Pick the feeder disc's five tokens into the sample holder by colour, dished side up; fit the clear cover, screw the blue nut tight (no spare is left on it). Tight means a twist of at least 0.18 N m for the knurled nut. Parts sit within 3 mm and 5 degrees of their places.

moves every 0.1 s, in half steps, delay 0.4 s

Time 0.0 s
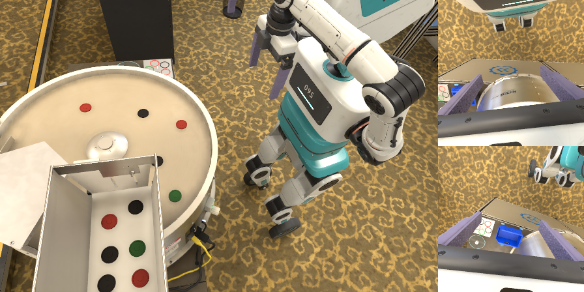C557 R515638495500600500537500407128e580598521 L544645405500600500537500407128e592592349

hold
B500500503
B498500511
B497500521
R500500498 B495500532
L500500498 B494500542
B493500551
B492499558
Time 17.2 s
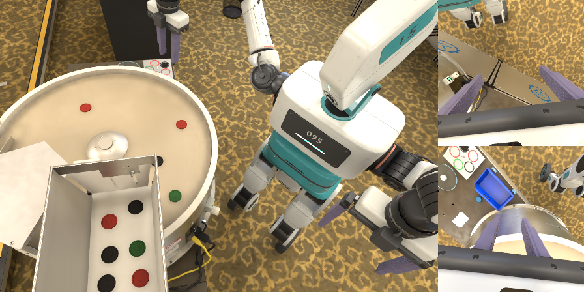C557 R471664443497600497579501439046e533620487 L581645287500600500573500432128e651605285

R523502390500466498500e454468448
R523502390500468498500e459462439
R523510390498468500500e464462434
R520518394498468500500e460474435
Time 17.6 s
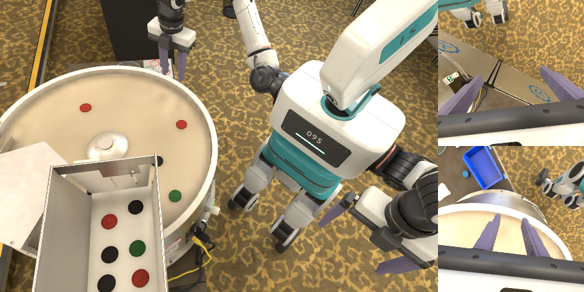C557 R477663420499600498592501461046e524615479 L581645287500600500573500432128e651605285

R517524409498478500500e455490445
R514528431498488500500e460502458
R507520461e476508480
Re490506498
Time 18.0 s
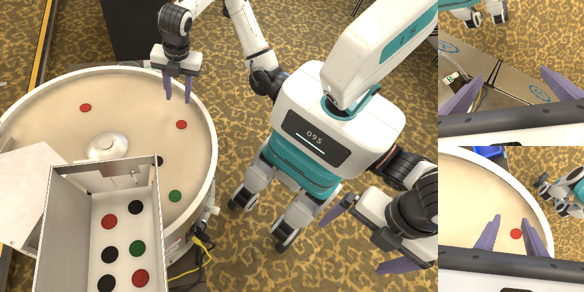C557 R482665396500600501599501485046e515606466 L581645287500600500573500432128e651605285

R499500498496500499500
hold
R498504500
R498522500
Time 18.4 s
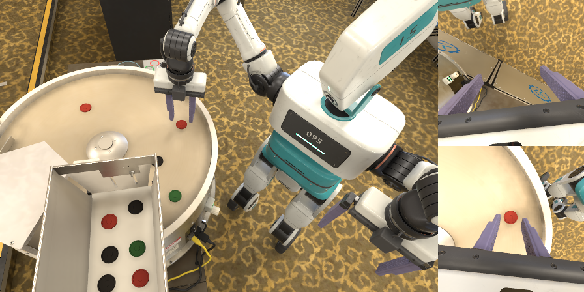C557 R485669384500600501600500494046e508605455 L581645287500600500573500432128e651605285

R498538500
R500536500
R500524500
R500512500
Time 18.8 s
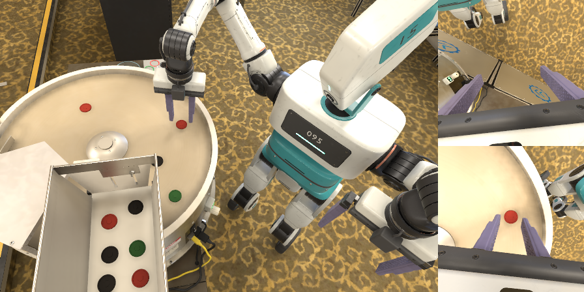C557 R485670384500600500600500494046e507605456 L581645287500600500573500432128e651605285

hold
hold
hold
R500498500500500500483
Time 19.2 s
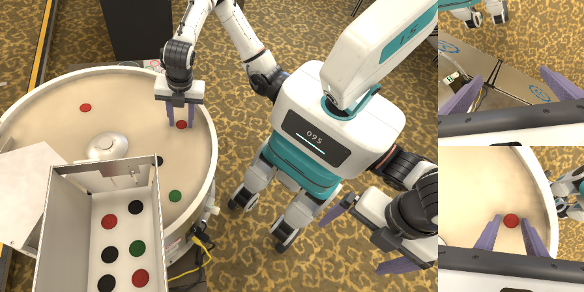C557 R485677384500600500600500494046e505607457 L581645287500600500573500432128e651605285

hold
hold
hold
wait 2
R499488506500502500500
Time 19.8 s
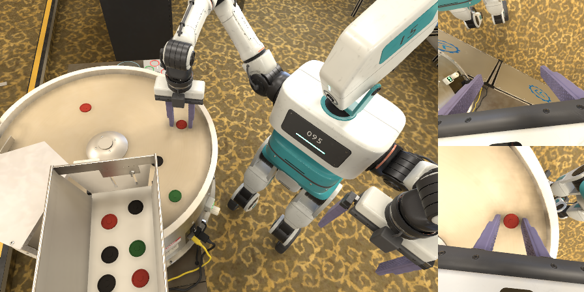C557 R485677384500600500600500494046e505608457 L581645287500600500573500432128e651605285

R496464516500504500495
R491450537500512500500
R487454567500524500500
R481468590500532500500e529528560
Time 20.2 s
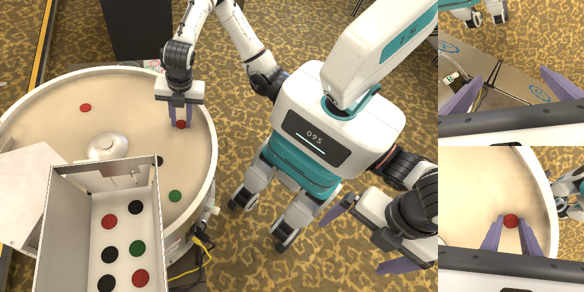C557 R485676384500600500600500494034e505608457 L581645287500600500573500432128e651605285

R477482601502534500500e529536562
R476492603504534499500e530536556
R478496602504534499500e548516548
R478496604502536500500e556508542
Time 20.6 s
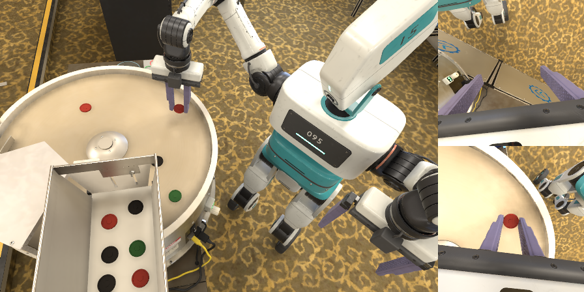C557 R482667395500600499598500481033e508610463 L581645287500600500573500432128e651605285

R478496606502536500500e551512538
R476498605504534501500e544512531
R476498605504536501500
R478504604502536500500
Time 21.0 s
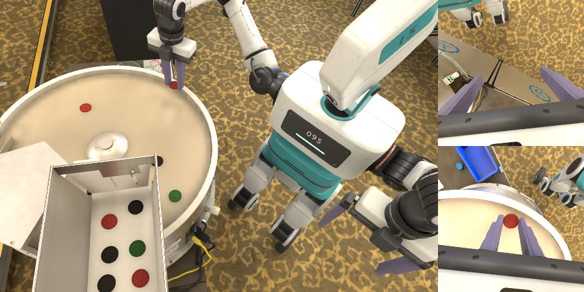C557 R477665417500600499590499456033e516617476 L581645287500600500573500432128e651605285

R478514602502536499500
R477528597504536499500
R478542594504534501500
R479554590502534500500
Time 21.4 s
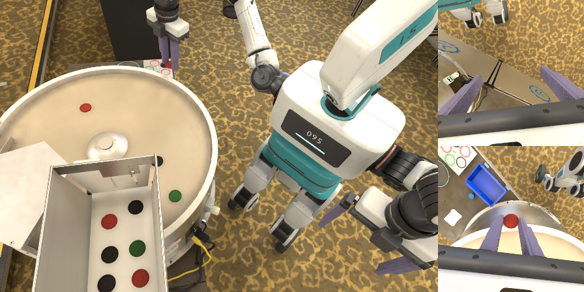C557 R472664439500600498575499434033e526620484 L581645287500600500573500432128e651605285

R481562584502536500500e522512511
R482568578504536501500e519510508
R485572574504536501500e511524513
R483574572501534502500e507530516
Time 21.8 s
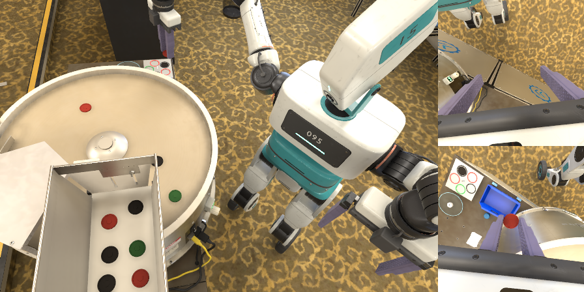C557 R467672460501600499555499417033e533624489 L581645287500600500573500432128e651605285

R484578568500534502500
R484578568502534500500
R485576566502534500500
R485576566502536500500
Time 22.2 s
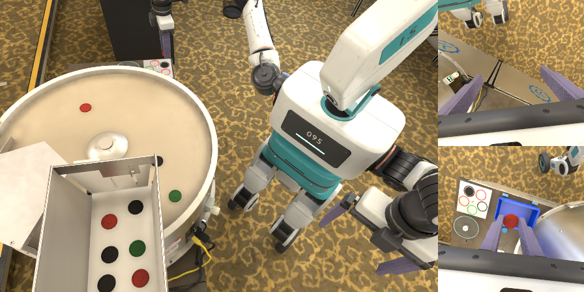C557 R463687477501600500531499405033e536628491 L581645287500600500573500432128e651605285

R485578566502536500500
R486582562502532500500
R487584557502530500500
R490580543501524502500
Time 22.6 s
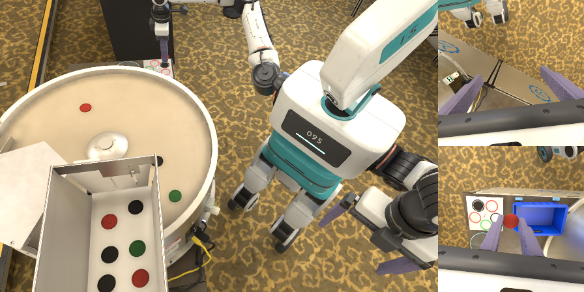C557 R460704492501600499505499400033e535634493 L581645287500600500573500432128e651605285

R495572523
R498550508502502500500
R500522502
R500504500500500500500
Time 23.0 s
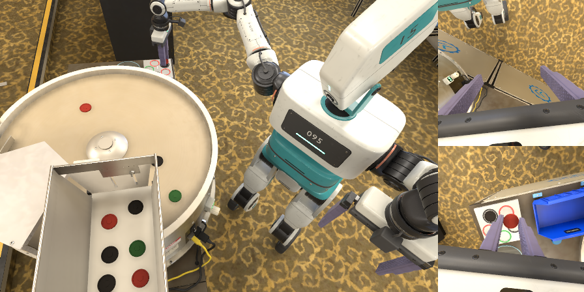C557 R457723505501600499481500402033e530640494 L581645287500600500573500432128e651605285

hold
hold
R500520500
R502538500
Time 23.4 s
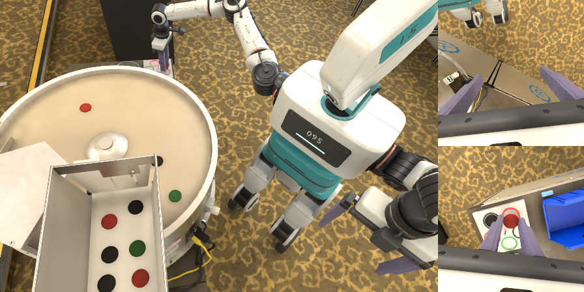C557 R456732507500600500478500402033e527644494 L581645287500600500573500432128e651605285

R500534500
R500520500
R500510500
hold
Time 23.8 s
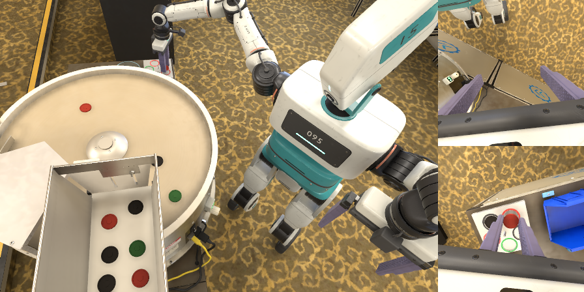C557 R456734507500600500478500402033e527644494 L581645287500600500573500432128e651605285

hold
R500500500
hold
hold
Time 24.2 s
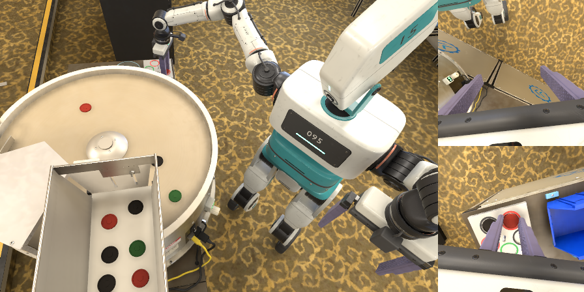C557 R457739507500600500478500402033e526646494 L581645287500600500573500432128e651605285

R500500500500500500512
hold
hold
hold
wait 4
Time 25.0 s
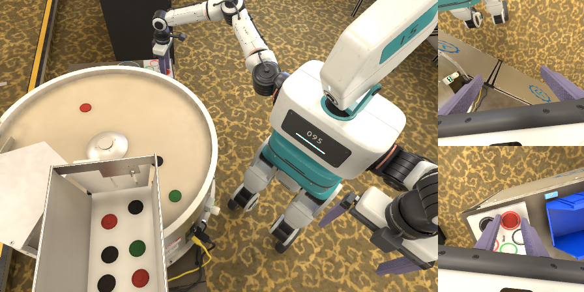C557 R457739506500600499478499402045e526646494 L581645287500600500573500432128e651605285

R499470504
R500436500501496502500
R501414486501490504500
R501404467501484506500
R503404451503480507500
R503408441501478506500
R503412435499480506500
